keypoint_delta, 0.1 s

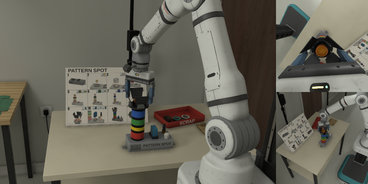R 20 432 1121, -1 100 0, -85 -1 53, 102. Base. Camera 666, 1 34 94, 100 -4 0

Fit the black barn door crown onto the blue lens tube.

R500459500500500500500500500
